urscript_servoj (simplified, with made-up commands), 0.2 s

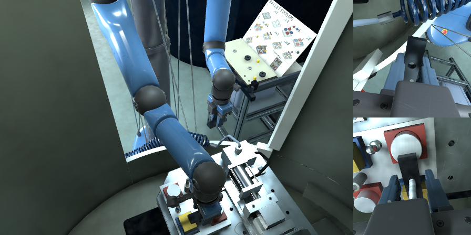R joints -1 43 61 0 -104 -84, 673 -205 449, 0 0 -100, 100 -9 0, 42. L joints -29 -4 118 0 -113 -60, 361 64 376, 2 0 -100, -100 -3 -2, 26. Torso joints 806. Base. Camera 896 -408 1252, -56 30 -78, 48 88 0
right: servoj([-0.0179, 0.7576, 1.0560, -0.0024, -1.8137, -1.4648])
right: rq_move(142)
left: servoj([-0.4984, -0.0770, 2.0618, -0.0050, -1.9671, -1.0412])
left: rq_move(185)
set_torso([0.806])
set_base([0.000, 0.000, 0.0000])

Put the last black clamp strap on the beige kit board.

right: servoj([-0.0163, 0.7577, 1.0540, -0.0023, -1.8123, -1.4664])
right: rq_move(220)
left: servoj([-0.4989, -0.0766, 2.0632, -0.0052, -1.9689, -1.0408])
left: rq_move(220)
set_base([0.000, 0.000, -0.0004])
